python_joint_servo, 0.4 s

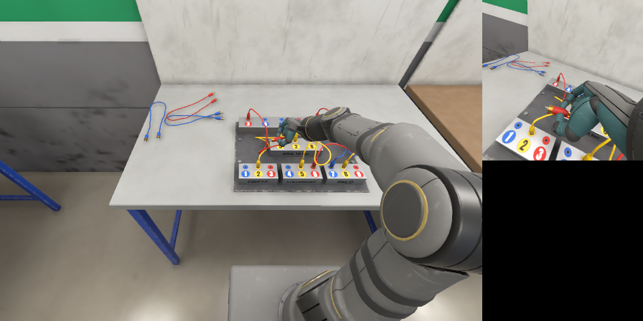R joints 65 7 58 118 50 31 -35, 499 47 176, 2 51 -86, 100 -2 0, 3, tips 13 27 90, 15 47 92, 5 37 53. Torso joints 524. Base. Head 0 50. Camera 16 159 652, 64 0 -77, 0 -100 0
arm.servo_j([1.134, 0.124, 1.004, 2.051, 0.873, 0.545, -0.615])
arm.gripper.move(0.003)
arm.move_thumb(0.013, 0.027, 0.090)
arm.move_index(0.015, 0.047, 0.092)
arm.move_middle(0.005, 0.037, 0.053)
torso.move(0.524)
base.move(0.000, 0.000, 0.000)
head.move(0.001, 0.873)

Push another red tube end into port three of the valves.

arm.servo_j([0.900, 0.045, 0.937, 2.031, 0.186, 0.429, -0.149])
arm.gripper.move(0.000)
arm.move_thumb(0.015, 0.038, 0.085)
arm.move_index(0.017, 0.037, 0.085)
